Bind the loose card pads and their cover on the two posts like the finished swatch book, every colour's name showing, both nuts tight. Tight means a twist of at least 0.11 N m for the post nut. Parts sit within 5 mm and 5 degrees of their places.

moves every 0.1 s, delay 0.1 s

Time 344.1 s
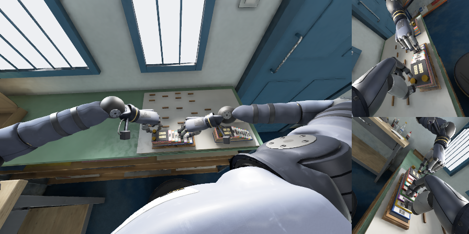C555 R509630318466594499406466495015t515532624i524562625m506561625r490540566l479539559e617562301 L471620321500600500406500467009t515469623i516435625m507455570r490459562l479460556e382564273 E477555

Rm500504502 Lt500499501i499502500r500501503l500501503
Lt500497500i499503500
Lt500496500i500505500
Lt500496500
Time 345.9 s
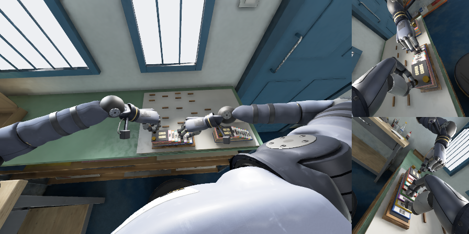C555 R509630318466594499406466495015t515532624i524562625m506562625r490540566l479539559e617562301 L471619322500600500406500467000t516461622i517447623m506456566r490459558l479459553e381563273 E477555

hold
Lm500499499r500499499
hold
hold
Lr499499499l500500499
hold
Rm500504503 L499501501
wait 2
Rm501504503
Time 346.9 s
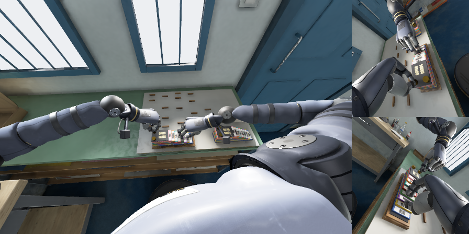C555 R509630318466594499406466495015t515532624i524562625m507562626r490540566l479539559e617562301 L471619322500600500406500467000t515461623i517447623m506455563r489458556l478458551e382563273 E477555

L499500501
R500504500
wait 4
R500505500m500505502
hold
hold
Rm500504502
L499500500500502500500
L499500500500503500500
R500505500 L499500500500504500500
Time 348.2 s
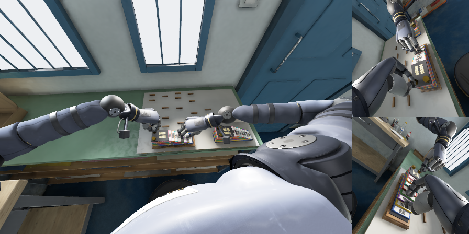C555 R509630318466594499406466495015t515532624i524562625m506562625r490540566l479539559e617562301 L471619322500600500405500469000t516461623i517447623m506455563r489458556l478458551e382563273 E477555

Rm500504502 L499501500500504501500
L500501500500504501500
L499501500500504500500
L499501500500504500500
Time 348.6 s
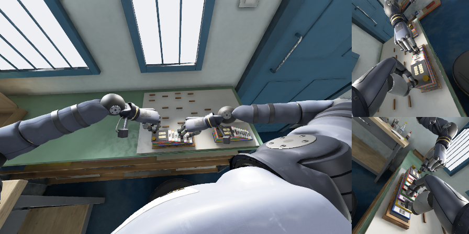C555 R509630318466594499406466495015t515532624i524562625m506562625r490540566l479539559e617562301 L472619322500600500403500474000t516461623i517447623m506455563r489458556l478458551e382564274 E477555

R500504500 L499501500500504500500
L499501501500504500500
L499501501500504500500
L499501500500504501500
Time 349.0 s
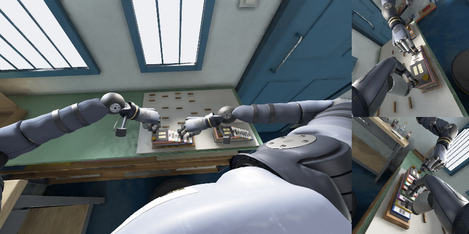C555 R509630318466594499406466495015t515532624i524562625m506562625r490540566l479539559e617562301 L471619322500600500402500480000t517461623i517447623m506455563r489458556l478458551e383564274 E477555

L499501500500504501500
hold
L499501500499502500500
hold
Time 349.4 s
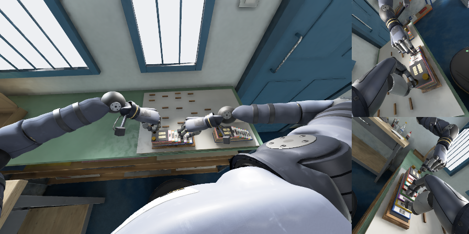C555 R509630318466594499406466495015t515532624i524562625m506562625r490540566l479539559e617562301 L471619322500600501401500484000t517461623i517447623m506455563r489458556l478458551e383564274 E477555

L499501500500501500500
L499501500500502500500
hold
hold
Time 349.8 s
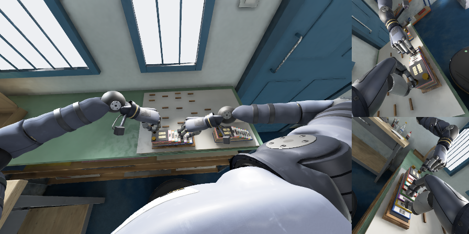C555 R509630318466594499406466495015t515532624i524562625m506562625r490540566l479539559e617562301 L471619322500600500401500486000t518461623i517447624m506455563r489458556l478458551e383565275 E477555

Rm501503502 L499501500500502501500
hold
L499501500500502500500
Rm500503502
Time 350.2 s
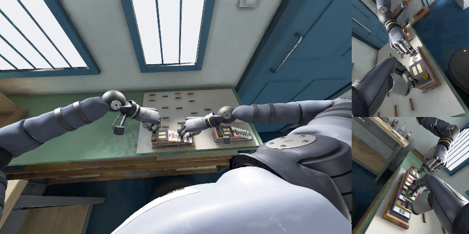C555 R509630318466594499406466495015t515532624i524562625m507562625r490540566l479539559e617562301 L472619322500600500401500488000t518461623i517447624m506455563r489458556l478458551e384565275 E477555

hold
L499501500500502501500
hold
L499501500499502500500
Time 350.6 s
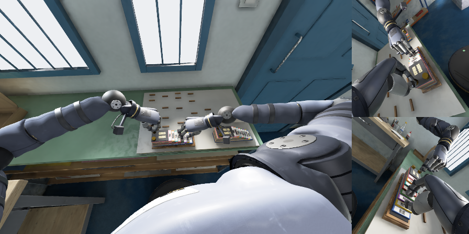C555 R509630318466594499406466495015t515532624i524562625m506562625r490540566l479539559e617562301 L472619322500600501400500490000t518461623i517447624m506455563r489458556l478458551e384565275 E477555

hold
L499501500500501500500
Rm500503502 L499501500500502500500
L499501500500503500500
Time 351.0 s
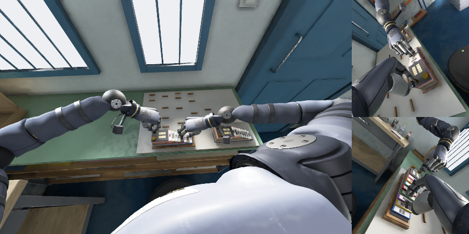C555 R509630318466594499406466495015t515532624i524562625m506562625r490540566l479539559e617562301 L472618322500600500400500492000t518461623i517447624m506455563r489458556l478458551e384565275 E477555

L499501500500504501500
L499501500500504501500
L499501500500504500500
L499501500499504500500
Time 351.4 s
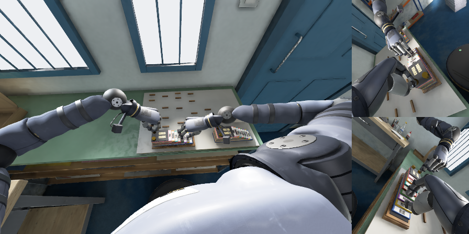C555 R509630318466594499406466495015t515532624i524562625m506562625r490540566l479539559e617562301 L471618322500600501400500497000t519461623i517447624m506455563r489458556l478458551e385565276 E477555

L499501500499504500500
L499501500500505500500
L499501499500505500500
L499501499500504501500
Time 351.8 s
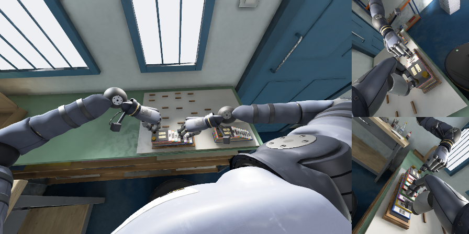C555 R509630318466594499406466495015t515532624i524562625m506562625r490540566l479539559e617562301 L471618322500600500400500502000t519461623i517447624m506455563r489458556l478458551e386566277 E477555

Rm500502502
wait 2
Lt501468482i507530481r500499500
Lt499480490i504519490m500500502r500501502l500501501
Rm500503502 Lt497501499i500498499m500501505r500501503l501502505
R500505500 Lt496515502i499484502m500501506r500502506l501503506
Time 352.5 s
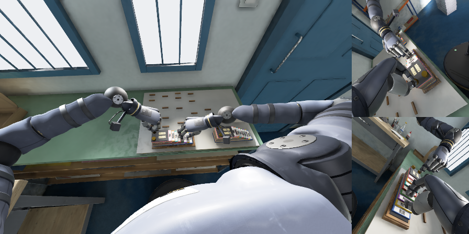C555 R509630318466594499406466495015t515532624i524562625m506562625r490540566l479539559e617562301 L472618322500600500400500505000t519461623i517446624m506455564r490458557l478459551e386566277 E477555

Lt495518502i498481502l501501507
Lt496520502i498480502m500500502
Lt498509500i499494500m500500502r500500502
Lt500501500m500500502r500500502
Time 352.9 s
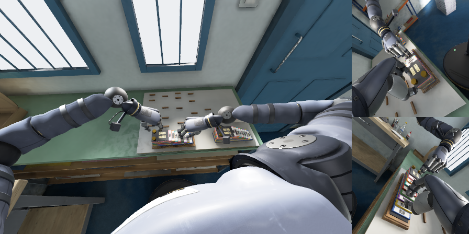C555 R509630318466594499406466495015t515532624i524562625m506561625r490540566l479539559e617562301 L471619321499600500400499506023t514479624i515426625m506456570r490459562l478461559e386566277 E477555

L500500501i500503500m500500504
Lt501498500m500500502r500500502
Lm500500502r500500502
Rm501504502 Lm500500502
hold
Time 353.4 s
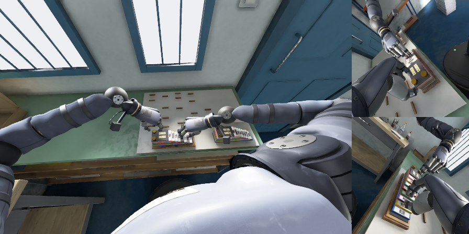C555 R509630318466594499406466495015t515532624i524562625m506561625r490540566l479539559e617562301 L471619322499600500400499506021t515478624i515428625m507456574r490460566l479461559e386566277 E477555

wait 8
Rm500504503
hold
hold
Rm500505502 L500500501500493499500
R500504500 L500500501500486499500
L499500500500484500500
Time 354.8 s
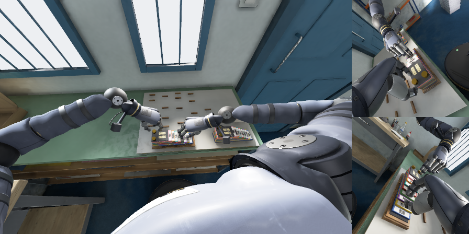C555 R509630318466594499406466495015t515532624i524562625m506562625r490540566l479539559e617562301 L471619322500600500400500498020t515478624i515429625m507456575r490460566l479461559e386566276 E477555

R500504500 L499500500500484500500
L500500500500484500500
L500500500500484500500
L500500500500484500500e495495496
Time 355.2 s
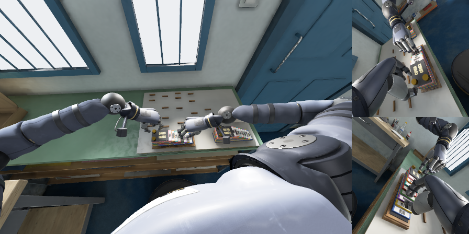C555 R509630318466594499406466495015t515532624i524562625m506562625r490540566l479539559e617562301 L472619322500600500403500475020t515478624i515429625m507456575r490460566l479461559e383565274 E477555

L500500500500483499500
R500505500 L500500501500483499500
R500504500 L499501501500484500500
L499500500500484500500
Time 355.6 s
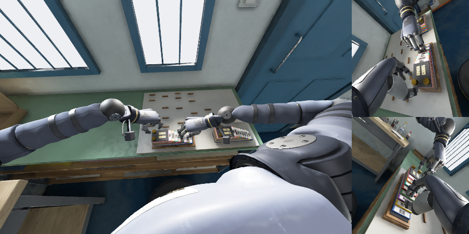C555 R509630318466594499406466495015t515532624i524562625m506562625r490540566l479539559e617562301 L472619322500600500413500451020t515478624i515429625m507456575r490460566l479461559e381564272 E477555

L499500500500484500500
L500500501500490500500
hold
hold
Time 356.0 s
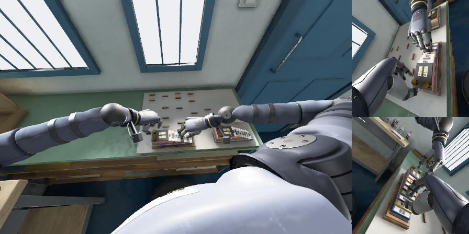C555 R509630318466594499406466495015t515532624i524562625m506562625r490540566l479539559e617562301 L472619322500600500423500437020t515478624i515429625m507456575r490460566l479461559e381565271 E477555

hold
Lt500496500i500505500
hold
Rm500505503 Lt500496500i500505500
Lt500496500i500505500
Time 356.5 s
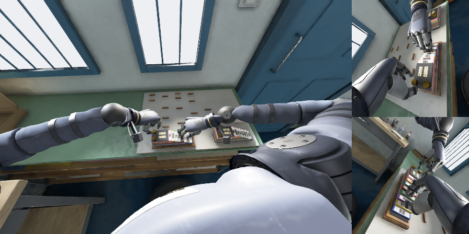C555 R509630318466594499406466495015t515532624i524562625m506562625r490540566l479539559e617562301 L472619322500600500423500437015t515475624i515433625m507456575r490460566l479461559e381565271 E477555

Li500505500
Lt500497500i501505500
Lt500496500i501505500
Li501505500
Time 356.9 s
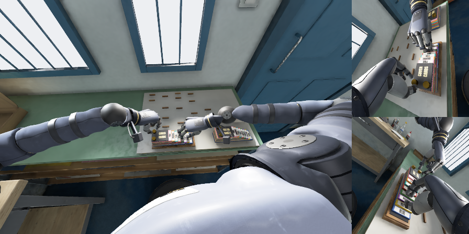C555 R509630318466594499406466495015t515532624i524562625m506562625r490540566l479539559e617562301 L472619322500600500423500437009t515471624i516438625m507456575r490460566l479461559e381565271 E477555

Lt500496500i500505500
Lt500501500i500505500
Rm501505503
Lt500492498i501507497m500500499r500500499
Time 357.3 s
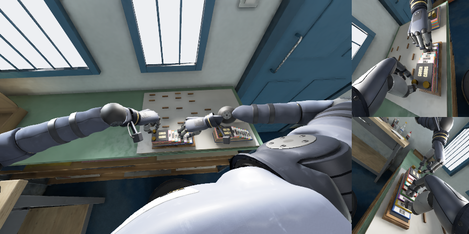C555 R509630318466594499406466495015t515532624i524562625m506562625r490540566l479539559e617562301 L472618322500600500422500437005t515470624i516443626m507456575r490460566l479461559e381565271 E477555

L499501500m500500498l500500499
Lt500491498i501507497m500500497r500500498l500500498
Lt501494499
Lt501495499i501506499m500500498r500500498
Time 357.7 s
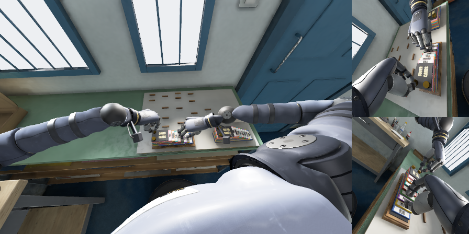C555 R509630318466594499406466495015t515532624i524562625m507562626r490540566l479539559e617562301 L472618322500600500423500437000t515463623i517448624m507456572r490460564l478461558e381565271 E477555

R500504500 Lt501494498i501507498m500500498l501500499
Lt501493498i501507497
L499501500t501492497i501508496r500499499l501499499
Lt501491497i502509496m500500499
Rm500505502 Lt501490497i502511496r500499499l500500499
Lt501489496i502512495m500500499r500500499l500500499
Lt501488495i502513494m500500499
Rm500504502 Lt502487495i503514494m500500499r500500499l500500499
Lt502485494i503515493m500500499
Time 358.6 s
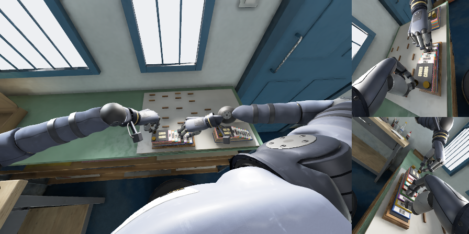C555 R509630318466594499406466495015t515532624i524562625m506562625r490540566l479539559e617562301 L471618322500600500423500437000t515463623i517448624m507456569r490459561l479460556e380565271 E477555

hold
L501501499t501483493i501517491m500500499r500499499
hold
L500500500t501481492i501519490m500500499l500499499
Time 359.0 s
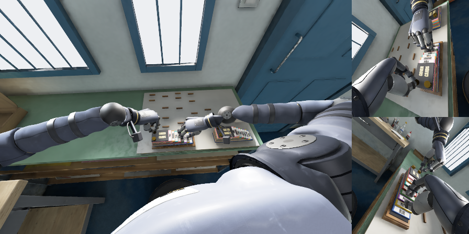C555 R509630318466594499406466495015t515532624i524562625m506562625r490540566l479539559e617562301 L471618322500600501423500437000t517463623i521448625m507456568r490459561l478460555e381565271 E477555

hold
Lt503479491i504520489m500500499r500500499
Lt503478491i504521489l501500499
Lt503477490i504522488m500500499r500500499
Lt503476489i504523487r500500499
Lt504475488i505524486m500500499
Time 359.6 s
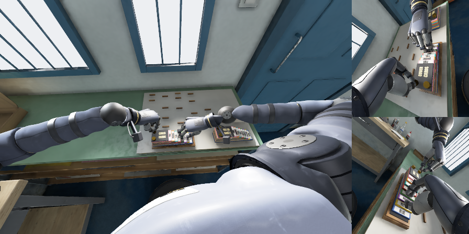C555 R509630318466594499406466495015t515532624i524562625m506562625r490540566l479539559e617562301 L472618322500600500423500437000t515463623i517448624m507456566r490458559l479459553e381565271 E477555

hold
Lt504473487i505526485r500499499l500500499
hold
Lt505471485i506528483m500499499
hold
Lt505469484i507529482m500500499r500500499l500499499
Rm501503502 L499500501500501500500i507530481m500500499
L499500501500502500500t505468483i507531480
L499500501500503500500t505467482i507532479m500500499
Rm500503502 L499500501500504500500t505466481i507532478r499499499
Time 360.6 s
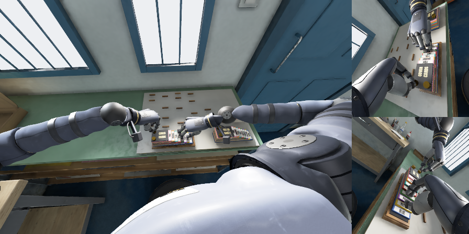C555 R509630318466594499406466495015t515532624i524562625m507562625r490540566l479539559e617562301 L472618322500600500422500438000t515463623i517449624m507455564r490457557l478458552e381565271 E477555

L499500501500504500500
L499500501500504500500
R500505500 L499500501500504500500
L499500500500504500500
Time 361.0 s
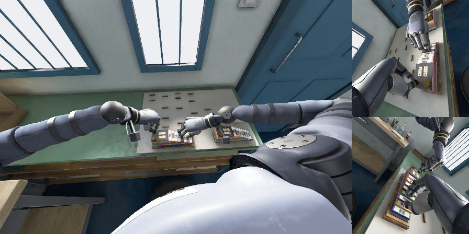C555 R509630318466594499406466495015t515532624i524562625m506562625r490540566l479539559e617562301 L472618322500600500418500442000t516463623i517449624m507455564r490457556l478458551e381565272 E477555

L499500500500504500500
L499500501500504500500
R500504500 L499500501500504500500
L499500500500504500500
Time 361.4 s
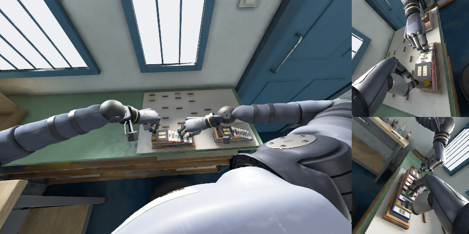C555 R509630318466594499406466495015t515532624i524562625m506562625r490540566l479539559e617562301 L472618322500600500415500447000t517462623i517449624m507455564r489457556l478458551e381564272 E477555

L499500500500504500500
L499500500500504501500
L499500500500504501500
L499500501499504500500
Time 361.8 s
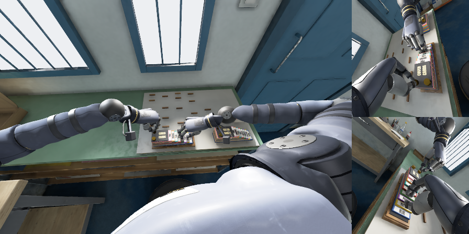C555 R509630318466594499406466495015t515532624i524562625m506562625r490540566l479539559e617562301 L472618322500600501412500452000t517462623i517449624m507455564r489457556l478458551e381564272 E477555

L499500501499504500500
L499500500500504500500
L499500500500504500500
R500505500 L499500500500504500500
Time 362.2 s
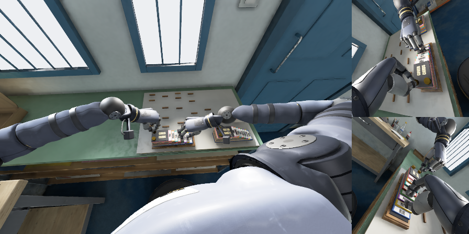C555 R509630318466594499406466495015t515532624i524562625m506562625r490540566l479539559e617562301 L472618322500600500410500457000t518462623i517449624m507455564r489457556l478458551e381564273 E477555

L499500500500504500500
L499500500500504500500
hold
L499500500500502500500
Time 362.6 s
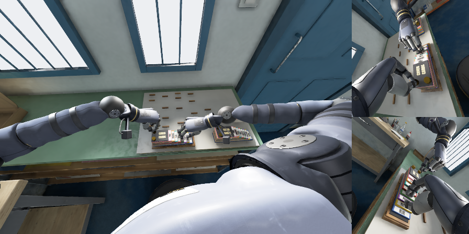C555 R509630318466594499406466495015t515532624i524562625m506562625r490540566l479539559e617562301 L471618322500600500407500462000t518462623i517448624m507455564r489457556l478458551e381564273 E477555

hold
L499500500499502500500
hold
L500500500500502500500
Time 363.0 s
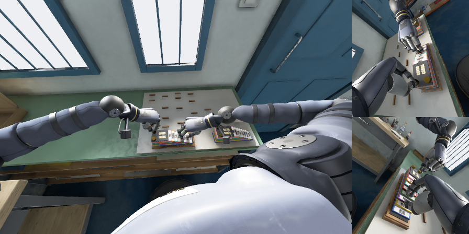C555 R509630318466594499406466495015t515532624i524562625m506562625r490540566l479539559e617562301 L471618322500600500407500464000t519462623i517448624m507455564r489457556l478458551e381564273 E477555

hold
L499500500500502500500
Rm500504502 L499500500500502500500
R500504500 L499500500500503500500
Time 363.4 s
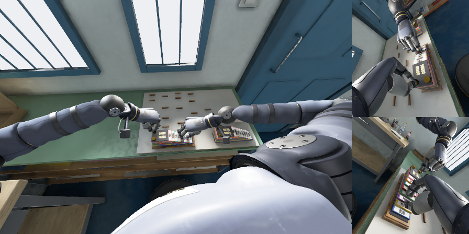C555 R509630318466594499406466495015t515532624i524562625m506562625r490540566l479539559e617562301 L472618322500600500406500466000t519462623i517448624m507455564r489457556l478458551e382564273 E477555

L499500500500504500500
R500504500 L499500500500504500500
hold
hold
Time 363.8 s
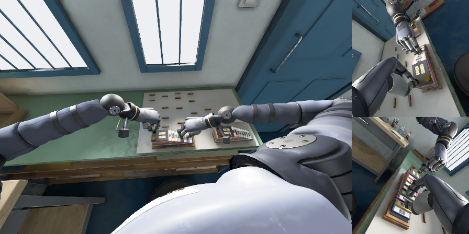C555 R509630318466594499406466495015t515532624i524562625m506562625r490540566l479539559e617562301 L471618322500600500404500471000t520462623i517448624m507455564r489457556l478458551e382564273 E477555

Lt501467482m500500499
Lt499476489i505522487m500500502r500501501l501501501
Lt497497498i501499498m500501505r500501504l501502505
Lt495514502i498483501m499501509r501504507l501502507
L500500500t495518502i498480501m500501505r500502507l500501504
Li498482502m500500502l500500502
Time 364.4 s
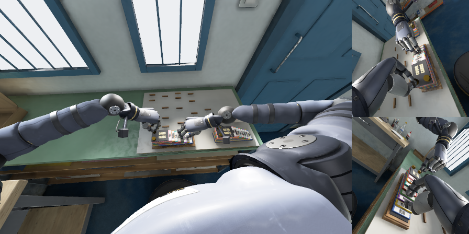C555 R509630318466594499406466495015t515532624i524562625m506562625r490540566l479539559e617562301 L471618322500600500404500471000t517463623i517444623m507456569r490459561l479460556e382564273 E477555

Lt499506500i499493501m500500502r500500502l500500502
Li500499500r500500502
Rm500504503 Li500502500
Lm500500502
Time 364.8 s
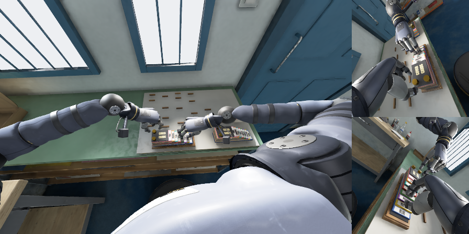C555 R509630318466594499406466495015t515532624i524562625m506562625r490540566l479539559e617562301 L471618322500600500404500471021t515478624i515428625m506457573r490460566l478461559e382564273 E477555

Li500501500
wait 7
Rm501505502
hold
hold
hold
hold
R500505500m500505502 L500500500500493500500
L500500500500486500500
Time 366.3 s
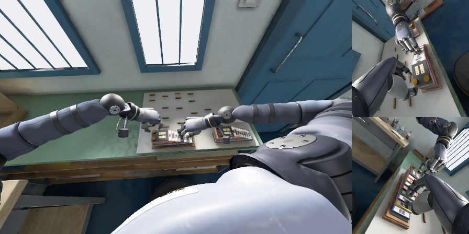C555 R509630318466594499406466495015t515532624i524562625m507562625r490540566l479539559e617562301 L472618322500600500405500470020t515478624i515429625m506457574r490460566l478461559e382564273 E477555

L499500501500483500500
L499500501500483500500
R500504500 L499501500500484500500
L499501500500484500500
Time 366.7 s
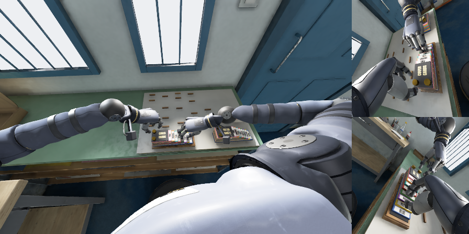C555 R509630318466594499406466495015t515532624i524562625m506562625r490540566l479539559e617562301 L471618322500600500415500448020t515478624i515429625m506457574r490460566l478461559e381564272 E477555

Rm500504503 L500500501500484500500
L500500500500484500500
L500500500500483500500e502504501
R500505500 L500500500500483500500
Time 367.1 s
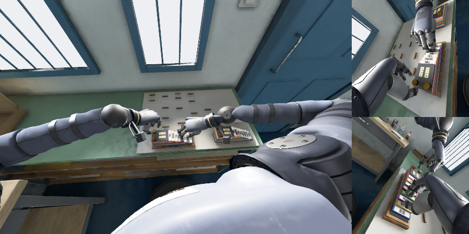C555 R509630318466594499406466495015t515532624i524562625m506562625r490540566l479539559e617562301 L471618322500600500430500429020t515478624i515429625m506457574r490460566l478461559e381566271 E477555

L500500501500484500500
L500500501500485500500
R500504500 L500500501500490500500
hold
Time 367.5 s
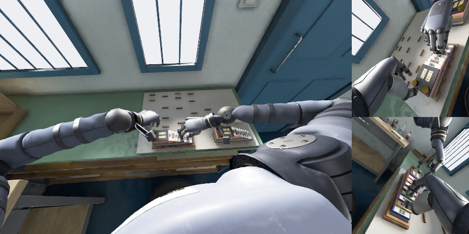C555 R509630318466594499406466495015t515532624i524562625m506562625r490540566l479539559e617562301 L472618322500600500448500415020t515478624i515429625m506457574r490460566l478461559e383569272 E477555

hold
hold
Lt500495500i500505500
hold
Lt500495500i500505500
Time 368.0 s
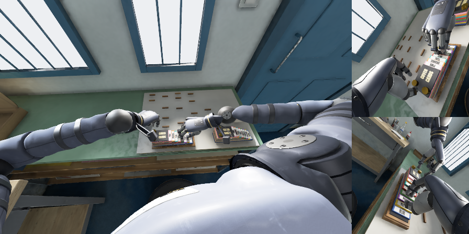C555 R509630318466594499406466495015t515532624i524562625m506562625r490540566l479539559e617562301 L472618322500600500449500414017t515476624i515431625m506457574r490460566l478461559e383570272 E477555

Lt500496500i500505500
Lt500496500i500505500
Rm501505502 Lt500496500i500505500
Lt500496500i500506500
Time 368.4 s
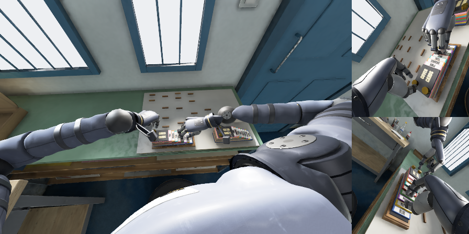C555 R509630318466594499406466495015t515532624i524562625m506562625r490540566l479539559e617562301 L472618322500600500449500414008t515470624i515437626m506457574r490460566l478461559e383570272 E477555

Lt500496500i501506500
R500503500 Lt500496500i501506500
Lt500495500i501506500
R500504500 Lt500495500i500506500
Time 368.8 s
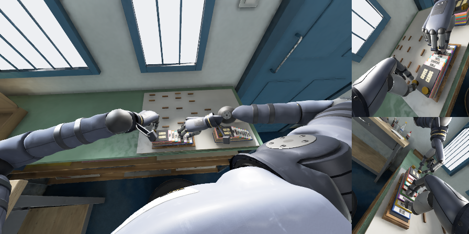C555 R509630318466594499406466495015t515532624i524562625m507562625r490540566l479539559e617562301 L472618322500600500449500414001t515466625i516444626m506457574r490460566l478461559e383570272 E477555

Lt500494500
Lt500494500
Lt500498499i500502499
R500505500m500504503 Lt502483493i503516493m500500498r500500498l500500499
Lt504469485i506530484m500500497r500500497l501500497
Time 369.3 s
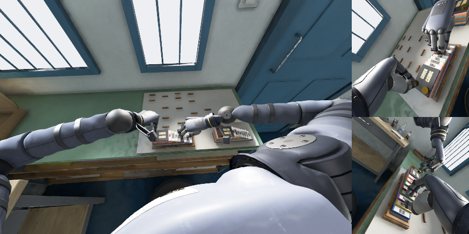C555 R509630318466594499406466495015t515532624i524562625m507562625r490540566l479539559e617562301 L472618322500600500449500414000t515463625i517449625m506457574r490460566l478461559e383570273 E477555

Lt506460477i508537475m500500497r500500497
R500504500 L499501500m500500497r500500497l501499497
Li507532477m500500497r500500497l501500498
Lm500500497r500500497l500500498
